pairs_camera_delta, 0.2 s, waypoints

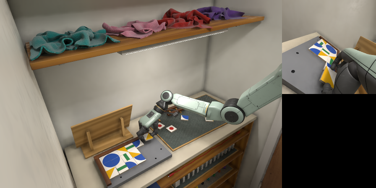R 34 252 1043, -11 92 39, -85 12 -51, 27, tips 22 25 129, 22 88 130, 8 54 76, -14 51 67. Camera 769, -6 -88 -48

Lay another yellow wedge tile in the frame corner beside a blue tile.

position x=+1 y=+1 z=+1 rotation rx=+0.1 ry=+0.0 rz=+0.2 grip=-15 thumb thumb_x=+0 thumb_y=+7 thumb_z=-2 index index_x=+1 index_y=-8 index_z=-2 middle middle_x=+0 middle_y=-1 middle_z=+1 ring ring_x=+0 ring_y=+0 ring_z=+0
